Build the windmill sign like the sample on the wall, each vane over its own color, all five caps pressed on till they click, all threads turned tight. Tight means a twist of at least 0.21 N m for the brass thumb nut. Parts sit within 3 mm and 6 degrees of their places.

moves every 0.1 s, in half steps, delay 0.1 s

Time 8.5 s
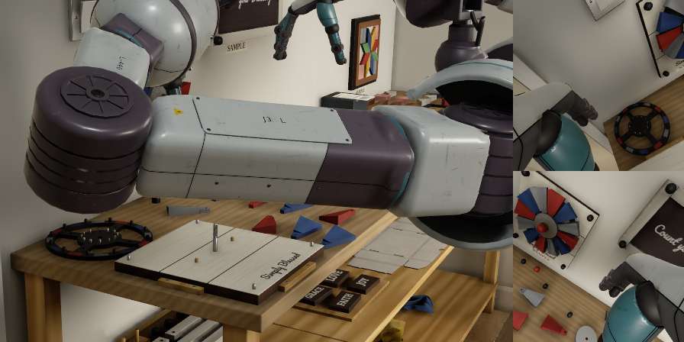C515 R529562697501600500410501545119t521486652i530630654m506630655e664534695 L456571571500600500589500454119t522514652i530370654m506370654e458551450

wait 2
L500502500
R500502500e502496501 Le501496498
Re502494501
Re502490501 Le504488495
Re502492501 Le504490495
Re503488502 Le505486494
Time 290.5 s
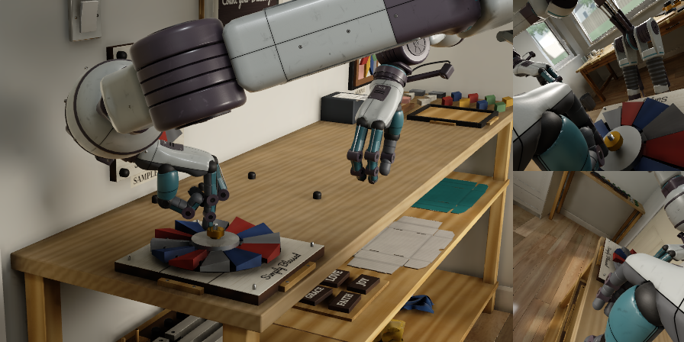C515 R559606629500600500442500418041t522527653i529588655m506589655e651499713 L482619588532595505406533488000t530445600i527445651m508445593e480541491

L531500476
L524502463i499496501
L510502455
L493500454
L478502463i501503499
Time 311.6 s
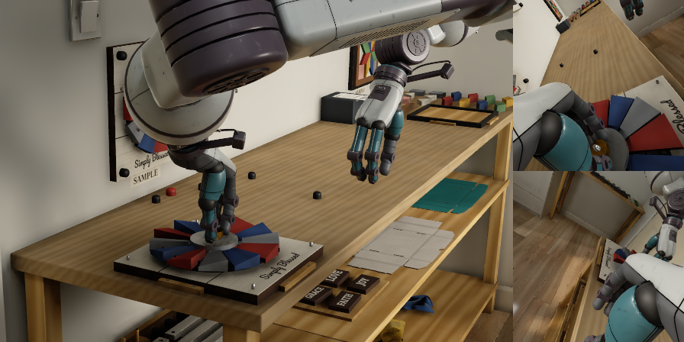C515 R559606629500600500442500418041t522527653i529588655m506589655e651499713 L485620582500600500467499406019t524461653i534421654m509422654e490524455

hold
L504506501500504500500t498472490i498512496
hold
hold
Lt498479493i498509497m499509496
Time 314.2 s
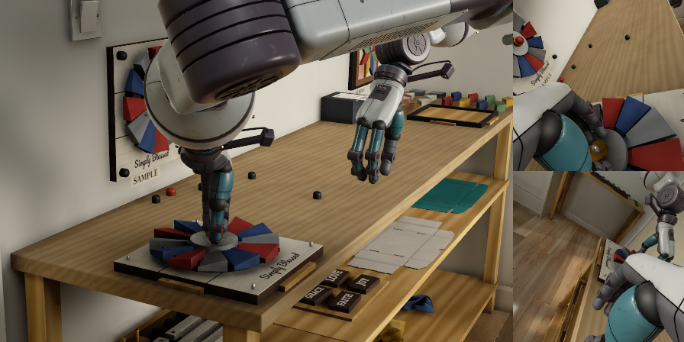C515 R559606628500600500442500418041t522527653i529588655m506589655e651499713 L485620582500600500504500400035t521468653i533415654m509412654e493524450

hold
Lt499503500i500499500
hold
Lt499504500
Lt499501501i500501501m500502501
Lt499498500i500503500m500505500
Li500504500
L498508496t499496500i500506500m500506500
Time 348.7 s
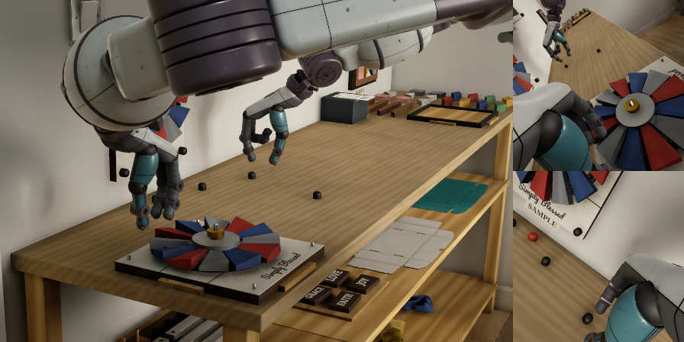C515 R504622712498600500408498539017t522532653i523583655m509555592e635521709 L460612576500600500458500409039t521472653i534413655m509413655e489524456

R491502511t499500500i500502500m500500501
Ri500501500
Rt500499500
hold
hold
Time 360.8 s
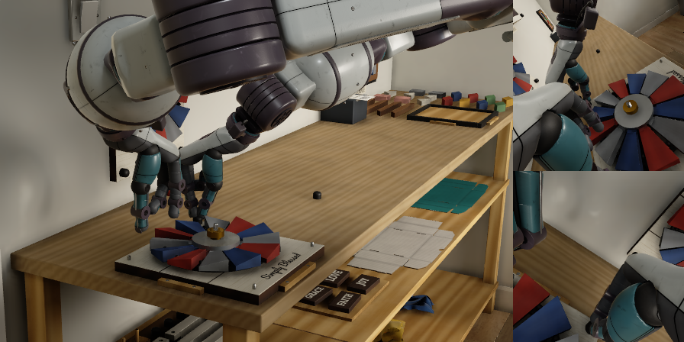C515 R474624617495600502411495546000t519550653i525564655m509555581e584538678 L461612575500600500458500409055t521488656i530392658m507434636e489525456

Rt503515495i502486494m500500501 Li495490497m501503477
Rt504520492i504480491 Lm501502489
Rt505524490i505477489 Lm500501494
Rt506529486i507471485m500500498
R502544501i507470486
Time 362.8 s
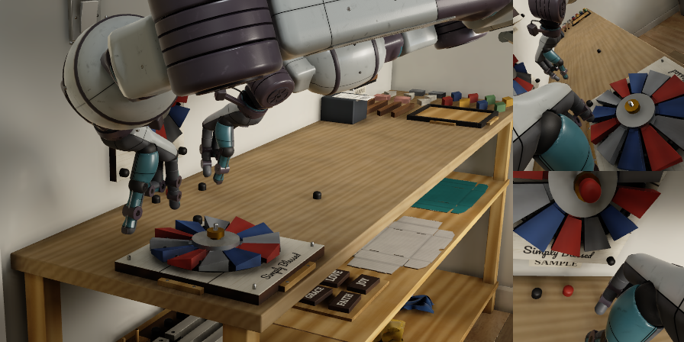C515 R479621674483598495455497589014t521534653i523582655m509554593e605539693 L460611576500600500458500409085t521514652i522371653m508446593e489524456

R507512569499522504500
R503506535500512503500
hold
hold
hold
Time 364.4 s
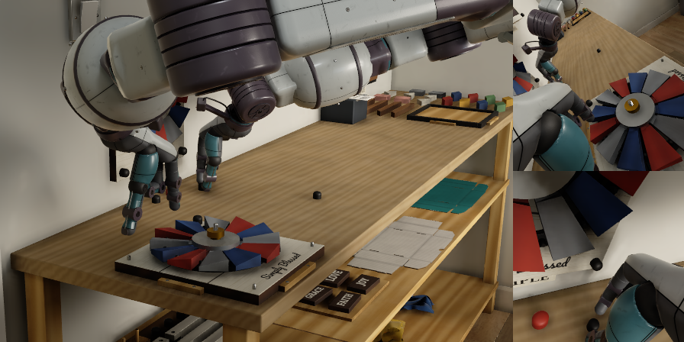C515 R473630688479598497471496596014t521534653i523582655m509554593e601545688 L460612576500600500458500409085t521514652i522371653m508446593e489524456

hold
Rt501502500i500498500
Rt500505500i500495500
hold
Rt500505500i500495500
Rt501504500i501495500
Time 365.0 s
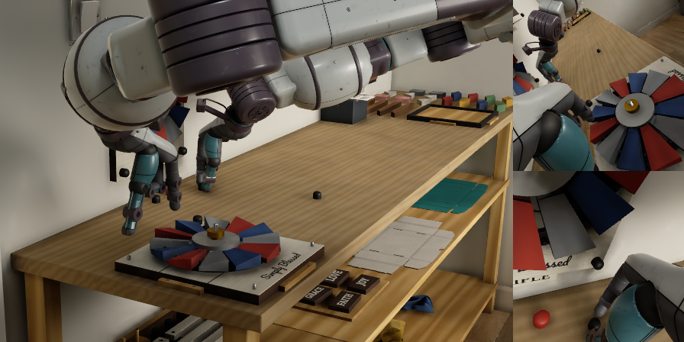C515 R473630687479598497471496596009t521537653i523579655m509554593e601545688 L460612575500600500458500409085t521514652i522371653m508446593e489524456

Rt501505500i501495500
Rt500505500i501495500
Rt500501499i500498499
Rt500503499i500496499m500500498
Rm500500496
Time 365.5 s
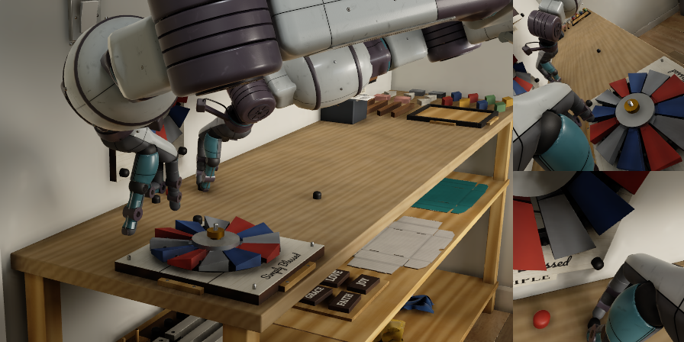C515 R473630687479598497471496596003t521541654i524574655m509554593e601545688 L460612576500600500458500409085t521514652i522371653m508446593e489524456

Rt500505499
Rm500500496
hold
R502500501
R504486501498498499500i500496499m500500498
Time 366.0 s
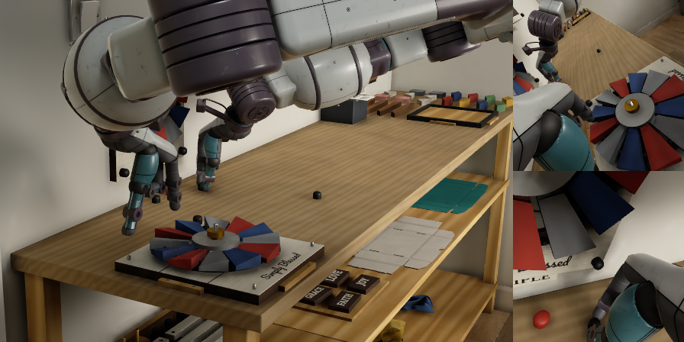C515 R473631687479598497471496596003t521541653i524573655m509554587e601545688 L460612576500600500458500409085t521514652i522371653m508446593e489524456

R511468496498496499500
R524454473500484500500e531472529
R540454442500472500500e548470539
R554466413500458500500e559474541
R561480395500448500500e562482538
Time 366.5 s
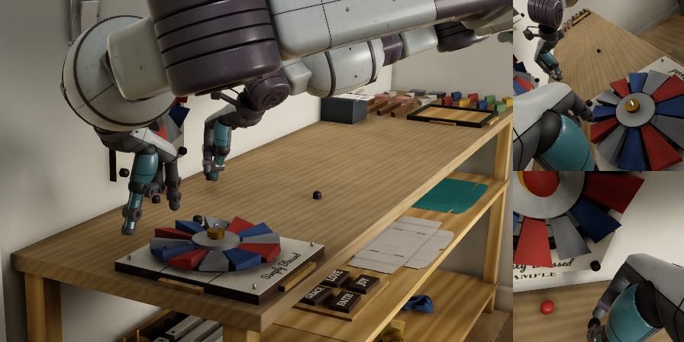C515 R479622680480598495458496591002t521541653i524573655m509554586e606541693 L460612576500600500458500409085t521514652i522371653m508446593e489524456

R561488388500442500500e557484531
R561496385498442499500e550486526
R559494384498442499500e541484522
R559494384498442499500e534482518
R561494382498442499500e526480515
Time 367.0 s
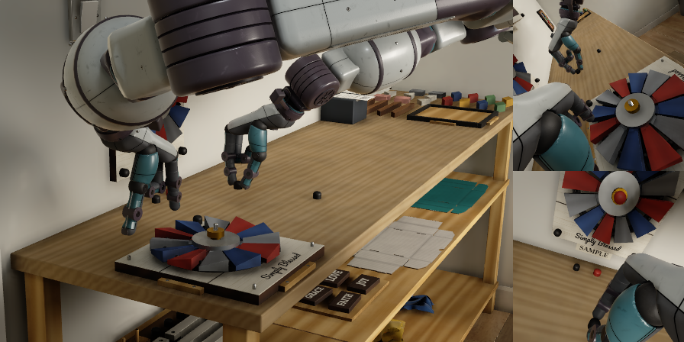C515 R495619651485598487420495560002t521541653i524573655m509554586e619537701 L460612576500600500458500409085t521514652i522371653m508446593e489524456

R561494382496442499500e519478512
R561494382496440499500e508476509
R559496384498440499500e498474506
R559494384498442499500e486470502
R558494383498442499500e474464498
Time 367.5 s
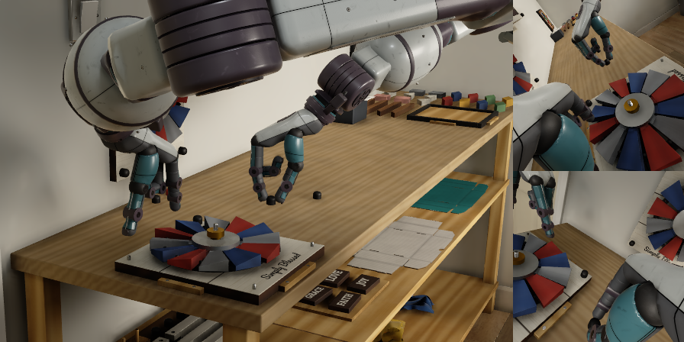C515 R511618622493598481401496514002t521541653i524573655m509554586e623532704 L460612576500600500458500409085t521514652i522371653m508446593e489525456

R556498384498444499500e465466493
R553506392498448499500e456470489
R539520417498462499500e460486487
R524534446497476498500e470508487
R510526475e486512492
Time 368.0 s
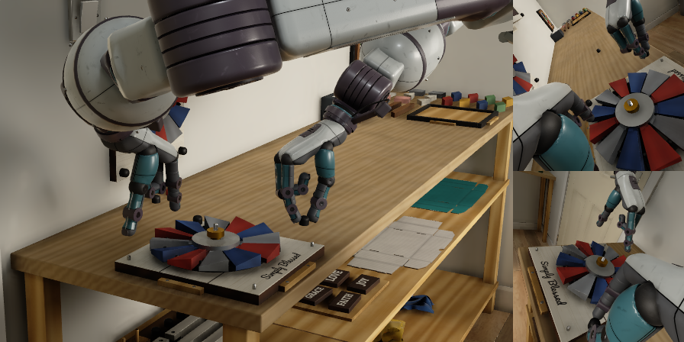C515 R524620597502598480404496474002t521541653i524573655m509554586e615525702 L460612575500600500458500409085t521514652i522371653m508446593e489525456

hold
hold
R501500498500500500500
hold
hold
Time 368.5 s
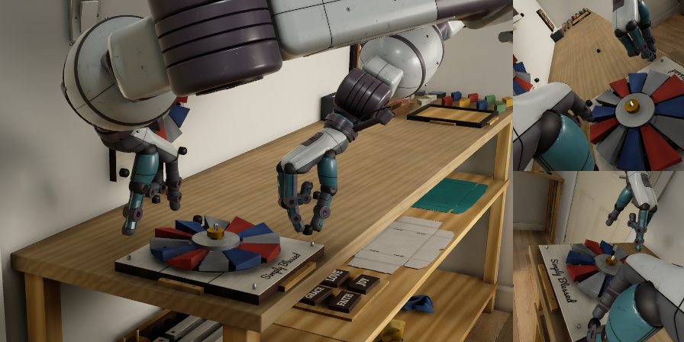C515 R525622595503598479404497471002t521541653i524573655m509554586e613527700 L460612576500600500458500409085t521514652i522371653m508446593e489524456

R503502490 L499504527504500505500t500498500i500501500
R509504479 L498506554506500512500t500495501i499504501
R511508476 L500510588508502516500t500492501i499507501
R507510481 L496510606510502520500t500491501i500510501
R504508488 L497514619513502523500t500490501i500510501e473526570
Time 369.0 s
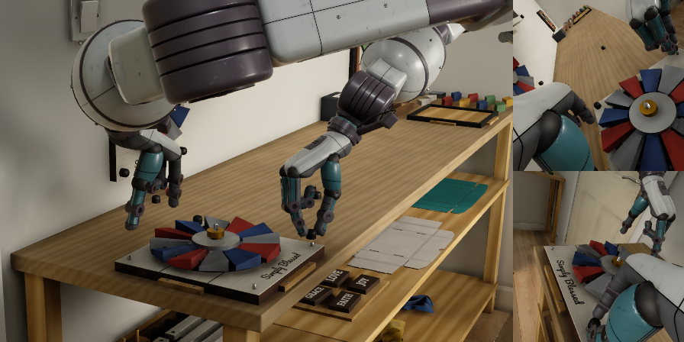C515 R526623592503598479404497471002t521541653i524573655m509554586e613530700 L459613588492600504457500410075t521507653i521377654m508446593e487527461

R501506496 L497514619513502523500t500490500i500510500
R500504500 L498514620514502524500t500489500i500510500
R500506500 L498514620514502524500t500489500i500511500
R503506500 L495516620514502524500t500489500i500511500
R500506500 L495514620514502524500t500489500i500511500e485528585
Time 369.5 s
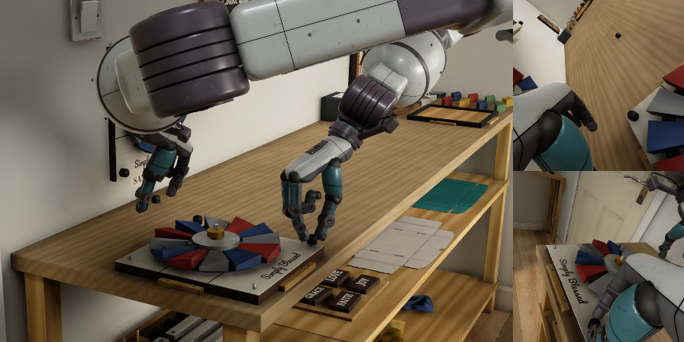C515 R526624590503598479404497471000t521542653i524572655m509554586e612532699 L457617619474595515455502411051t521491653i521394655m508446593e481535480

R500506500i500497499 L495516620514500524500t500490500i500510500e488526587
R500504500 L498516620513500525500t500491500i501510500
R500502500 L498516617514502524500t500491500i501511500
Rt501504499 L497516612513502523500t500491500i501511500
L496512590511502519500t500490500i500505500
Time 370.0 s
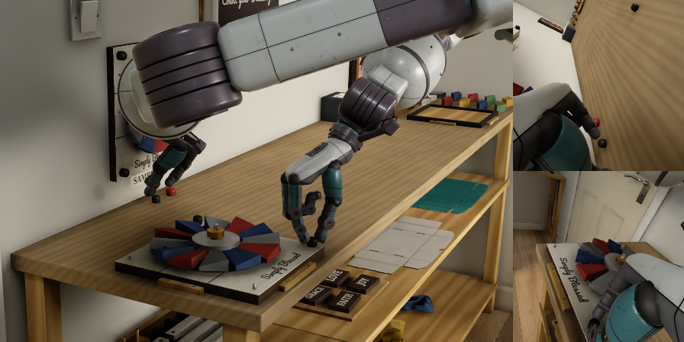C515 R526625591503598479404497471001t521542653i524572655m509554586e612533699 L456620650456586526453503412027t521476653i522411655m508446593e478543503

L497510566509500515500t500496500i500504500
L497506533505500509500t500497500i500503500
L500504510i500501500
Lt500496499i500503499m500500497
Lt500497500i500501500m501500500
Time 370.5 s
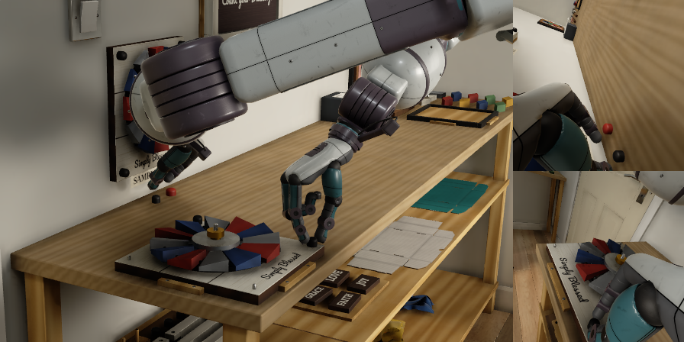C515 R526625591503598479404497471001t521542653i524572655m509554586e612533699 L455621662449581530453503412018t521469654i523416655m508446593e480549514

Lt500497500i500503500m500500499
Lt500498500m500500498
Lt500499500i500499500m500500501
L500500500t500501500i500499500
hold
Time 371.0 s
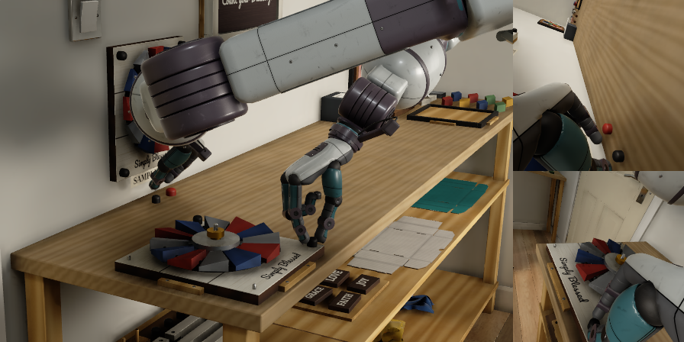C515 R526625591503598479404497471001t521542653i524572655m509554586e612533699 L455622662449581530453503412013t522465653i523418655m509446592e480549514

hold
R500502500 L495520504
L491540508
R500504500 L486550512
L481540511
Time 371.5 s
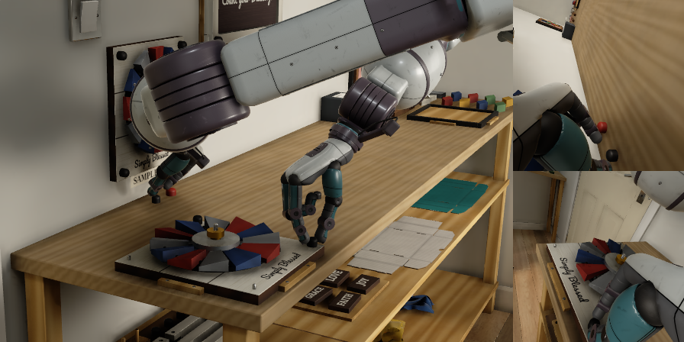C515 R526625591503598479404497471001t521542653i524573655m509554586e613533699 L454627663449581530453503412014t521466653i523418655m509446593e480550516

L485522506
hold
hold
Rt501503499i501497499 Lt501498500i500501500
Rt500501500i500499500 Lt500495500i500504500
Rt500499500i500501500
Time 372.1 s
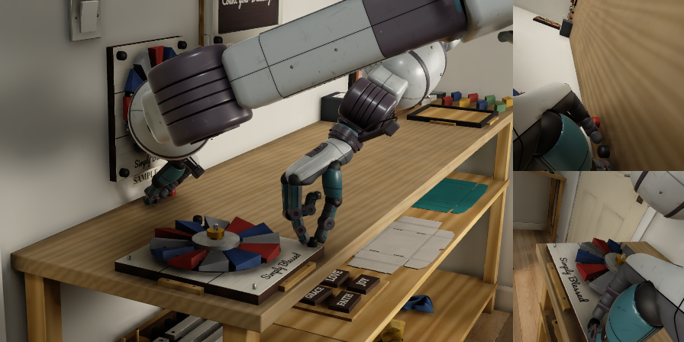C515 R526626591503598479404496471001t521542653i524573655m509554586e613533699 L452631664449581530453503412014t521466653i523418655m509446593e481552519

Lt501495500i501504500
Rt500499500i500501500 Lt501495500i501504500
Rt500499500i500501500 Li501504500
Rt500496500i499503500 Lt500496500i500505500
Rt501494500i499507500m500500502 Lt500496500i500505500
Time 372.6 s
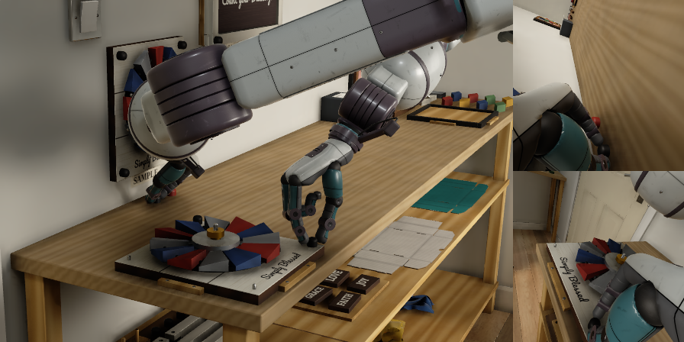C515 R527626591503598479404497471004t521540653i524574655m509554586e613533699 L452630664449581530453503412004t521459653i524423655m509446593e481552519

Rm500499504 Lt500499500i500502500
Rt501499500i500503500m500499504 Lt501497499i501504499m500500498
R500498500502500501500t500501500m500500503 Lm500500496
R500492497510500503500m500500503 Lt501494499i501506499
R501488496519500505500m500501503e479492491 Lm500500496
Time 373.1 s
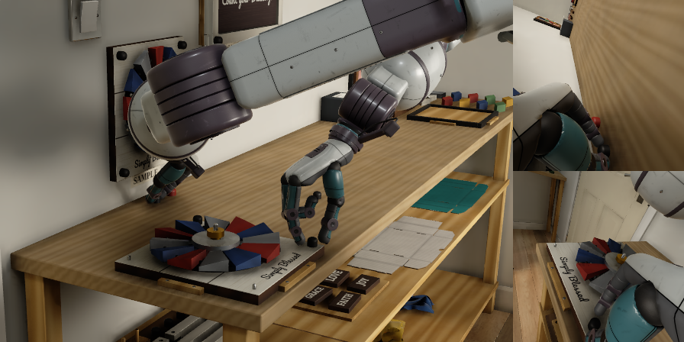C515 R527626591503598480404496471011t522536653i523580655m509553590e613534699 L452630664449581530453503412003t521458653i524424655m509446591e481552519

R502486491527500508500e468494486 L500502500m500500497
R502490491528500509500 Lm500500497
R501496493519500505500
hold
hold
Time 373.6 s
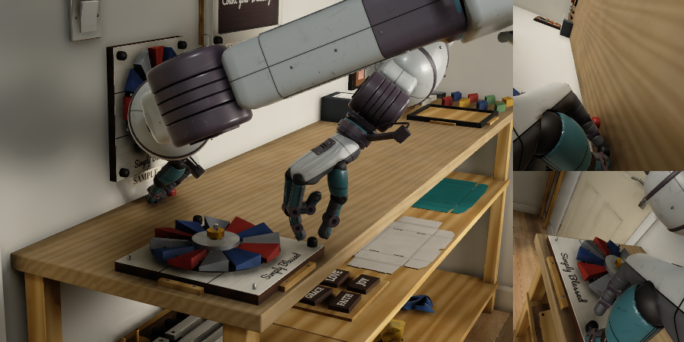C515 R527623590497600498405496470011t521536653i523580655m509554593e607533696 L452630664449581530453503412002t521457654i524425656m509446586e481552519

hold
R502498501
Rt500501500i500497500
R500498503t500504500i500494500
Rt500504500i501494500
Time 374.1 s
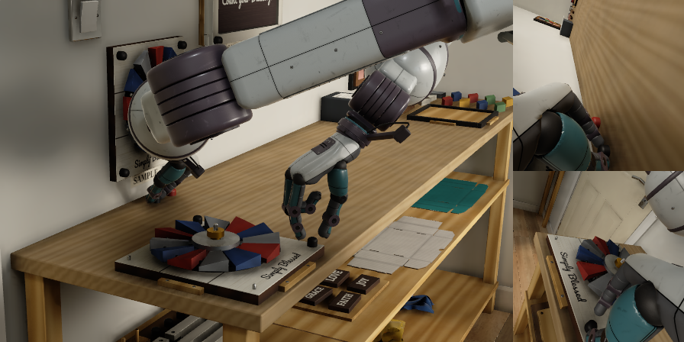C515 R527623590497600499405497470010t521536653i523580655m509554593e606533696 L452630664449581530453503412002t521457654i524425656m509446586e481552519

Rt500504500i501494500
Rt500504500i501494500
Rt500504500i501494500
Rt500504500i501494500
Rt499504500i500495500
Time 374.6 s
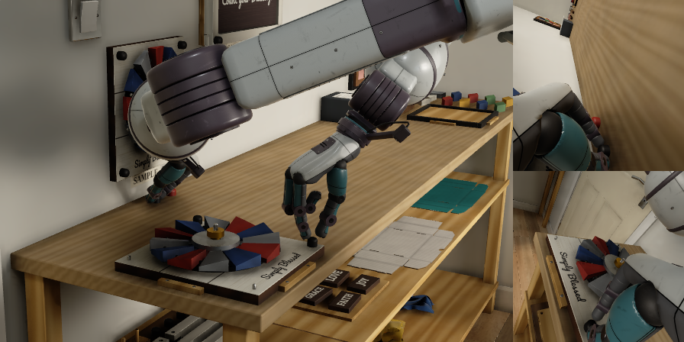C515 R527623590497600499405497470000t522543653i525570655m509554593e606533696 L452630664449581530453503412002t521457654i524425656m509446586e481552519

Rt500504500
Rt500504500i500497499
R500502500t500504500
R500508500
R500518500t500503499i500499500
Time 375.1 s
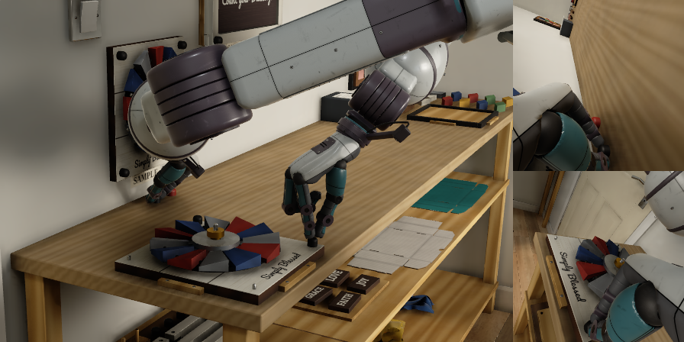C515 R527623590497600499405497470000t521547654i525564655m509554593e607533696 L452630664449581530453503412002t521457654i524425656m509446586e481552519

R500524500t500505498i500498499m500500499
R502532501t501512496i501491497m500500498
R502536501t504533486i506469485m500499496
R503542502m500500496
R503544502m500500496
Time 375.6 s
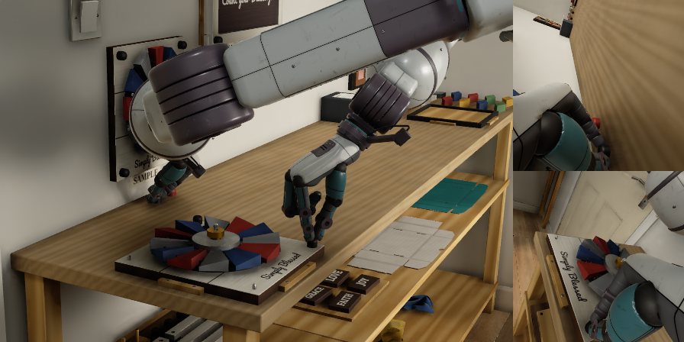C515 R526624590496600498405496470000t521548653i525563655m509554591e607534696 L452630664449581530453503412002t521457654i524425656m509446586e481552519

Rm500500496e502522494
Rm500500496
hold
R502540504501502498500m500500496
R502526504
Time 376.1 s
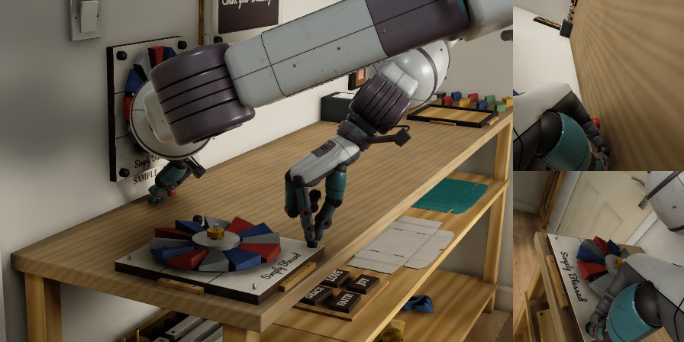C515 R527624590496600498405496470000t520549653i525563655m509554584e607534695 L452630664449581530453503412002t521457654i524425656m509446586e481552519

R502512504m500500496
R500510503m500501497e513524500
Rt505529487i505471486e528550499
R503510502t505528488i505472487m500501499e538566497
Re541572493
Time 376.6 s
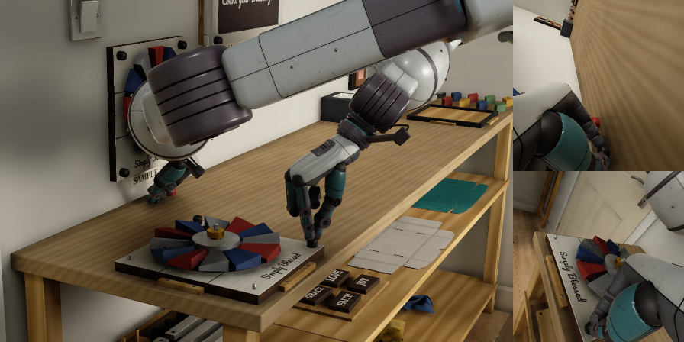C515 R526624590496600499405496470000t520550653i526563655m509555579e609538696 L452630664449581530453504412002t521457654i524425656m509446586e481552519

Rt504522491i503478490e542572492
R502512504t503511497i502489496m500500502e543572487
Rt503517494i502482493m500499504e542572485
Rt505530487i504470485m500500502e540572481
R503512502501500498500t504522491i504477490e540570478
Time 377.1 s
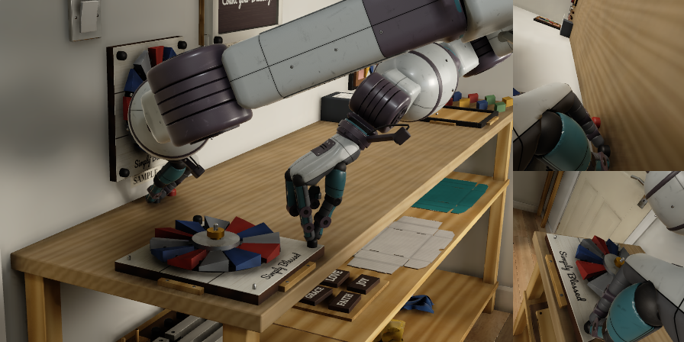C515 R526624590496600498405496470000t520550653i526564655m509555581e619555694 L452630664449581530453503412002t521457654i524425656m509446586e481552519

R504512505t504516494i503484493e540568475
Rt505523491i505476490e539568472
Rt506529487i506469485m500500499e539570469
Re538568467
R504514505t504515494i503483493e538566464
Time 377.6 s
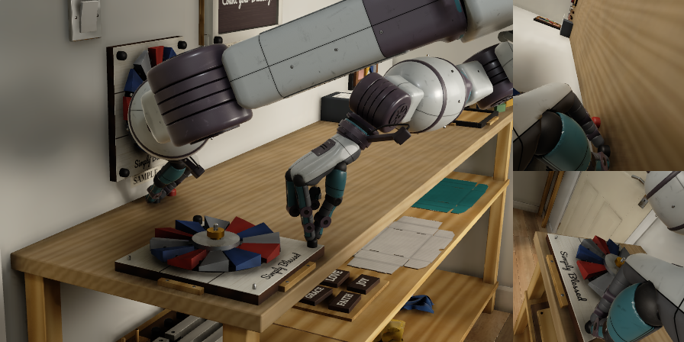C515 R527623590496600498405496470000t519551652i525564655m509556581e628571688 L452630664449581530453503412002t521457654i524425656m509446586e481552519

Rt505520493i504479491m500500501e538564461
R504514505t506526489i506472487e536564457
Rt506529487i506469485m500500499e535562454
Rt506528487e534560453
Rm500500498e532558449
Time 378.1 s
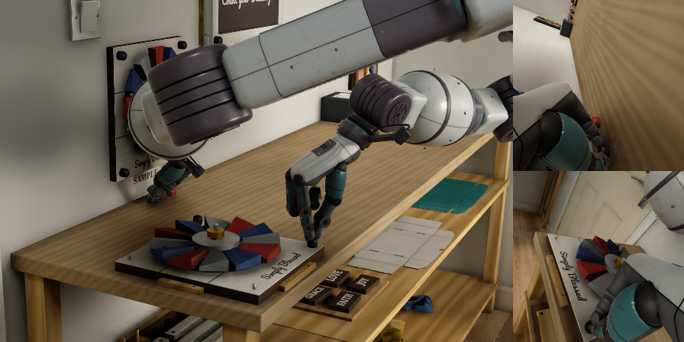C515 R526623589496600498405496470000t519552652i525564655m509556581e636586678 L452630664449581530453503412002t521457654i524425656m509446586e481552519

R505516506e532558446
R504514508e530554445
R503492522502498497500t506520491i504477489m500500502e517526475
R500464543502496497500t504501498i500497497m500499507
R490456578501490498500t503484501i498515500m500499511
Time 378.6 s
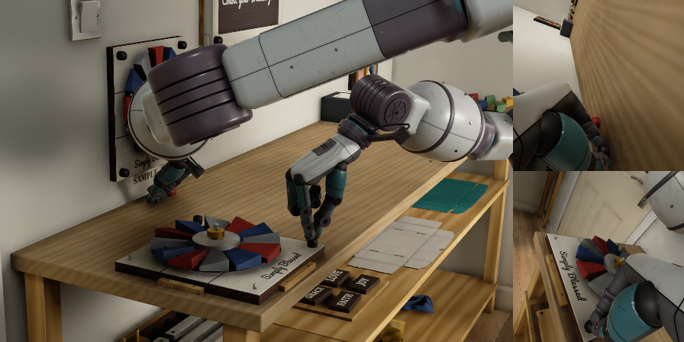C515 R526623590496600498405496469000t519552652i526564655m509555580e642598667 L452630664449581530453503412002t521457654i524425656m509446586e481552519

R484468606500484500500t502482502i497519502m500500508
R483490626500482500500t501485502i498516501m500500507
R484504629500482500500m500500503
R488510630500480500500
R494512629500480500500m500500501
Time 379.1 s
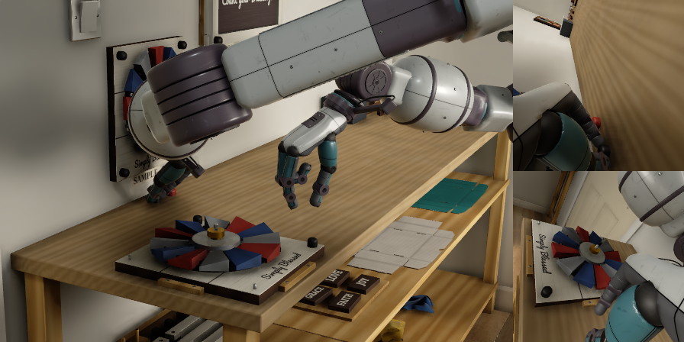C515 R523617616497600499409497458013t521534653i523582655m509554592e647585682 L452630664449581530453503412002t521457654i524425656m509446586e481552519

R501510630500480500500
R511512627498478499500
R516514626498476499500
R522514626500476500500
R527514622500476500500
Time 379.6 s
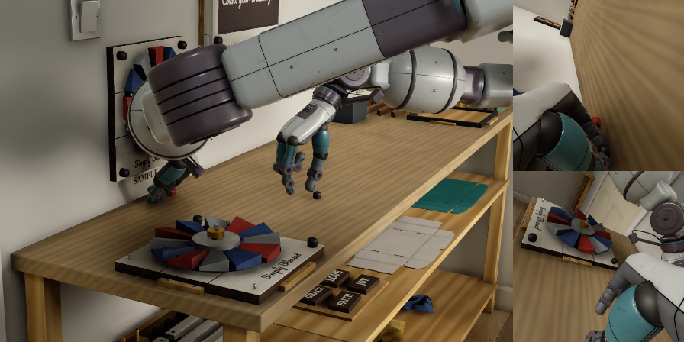C515 R524620649497600498419496441014t521534653i523582655m509554593e654573692 L452630664449581530453503412002t521457654i524425656m509446586e481552519

R532514618501476498500
R529510600501480498500
R523508576501486498500
R514508541500492500500
hold
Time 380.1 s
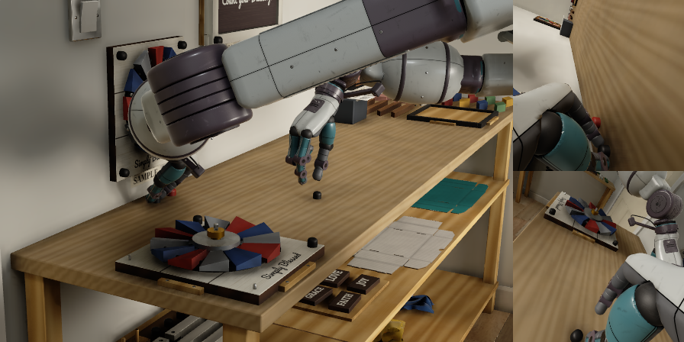C515 R530622676497600497431496427015t521534653i523583655m509554593e659568696 L452630664449581530453503412002t521457654i524425656m509446586e481552519

hold
R498500499501500498500
hold
R500502500
R507512491
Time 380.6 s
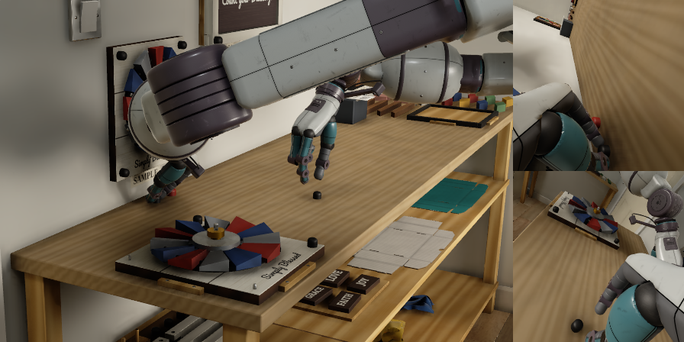C515 R531623678498600497432496426015t521534653i523583655m509554593e659568696 L452630664449581530453503412002t521457654i524425656m509446586e481552519

R515524481
R516534479501500498500
R509538489e508508496
R504528495
hold
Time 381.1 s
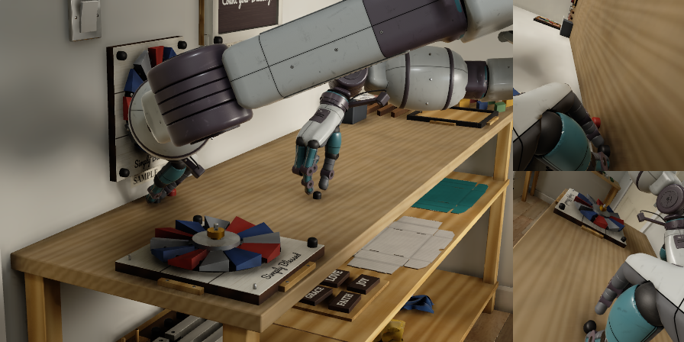C515 R533628675498600498432497426015t521534653i523583655m509554593e661569695 L452630664449581530453503412002t521457654i524425656m509446586e481552519

hold
Rt500502500i500499500
Rt500505500i500495500
Rt500506500
Rt500505500i500495500
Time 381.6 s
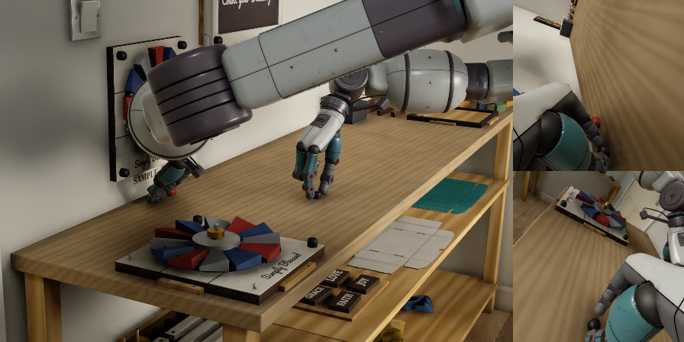C515 R534630675498600498432497426010t521537653i523580655m509554593e661570695 L452630664449581530453503412002t521457654i524425656m509446586e481552519

Rt500505500i500495500
Rt500505500i501495500
Rt500505500i501494500
Rt500502499i500497499
Rt501503498i501496498m500500497
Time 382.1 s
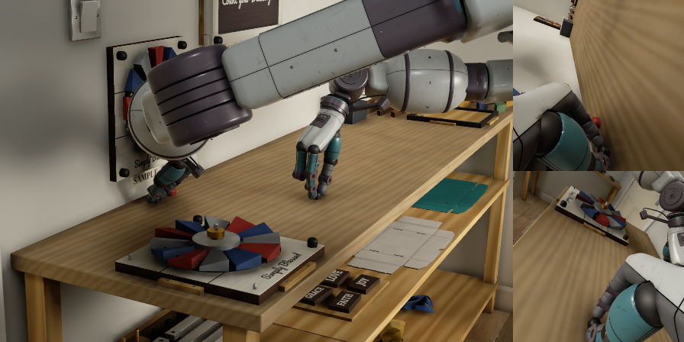C515 R534630675498600498432497426002t521542654i524574656m509554593e661570695 L452630664449581530453503412002t521457654i524425656m509446586e481552519

Rm500499496
Rt501506499i501495499m500499496
Rm500500496
hold
hold
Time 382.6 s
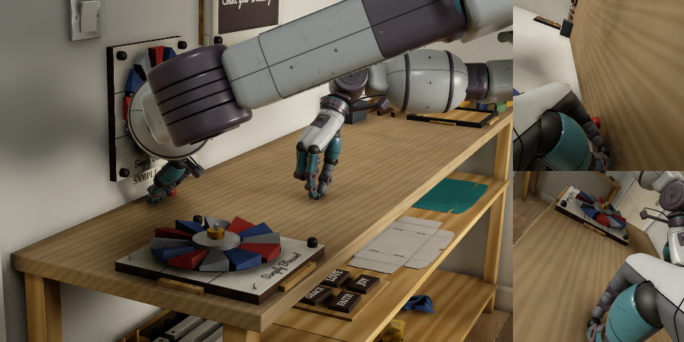C515 R534630675498600498432497426001t521542653i524574655m509554588e661570695 L452630664449581530453503412002t521457654i524425656m509446586e481552519

R498486499
R498468496
R489454469
R480452431
R468462394
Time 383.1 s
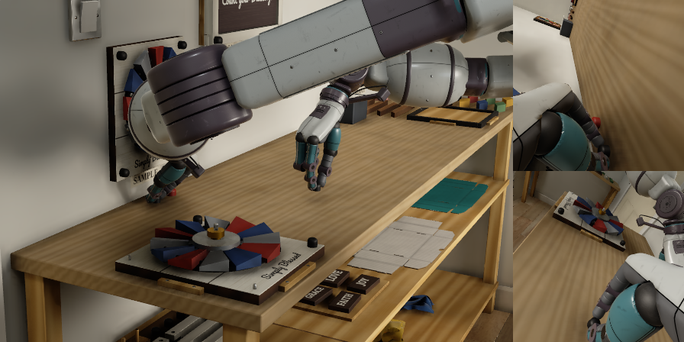C515 R533623671498600498432497426001t521542653i524574655m509554587e661568696 L452630664449581530453503412002t521457654i524425656m509446586e481552519

R463476378
R460488368e448520482
R460488368m500500499 Lt502495498
R460488368 L505492496
R460490368 L513480493
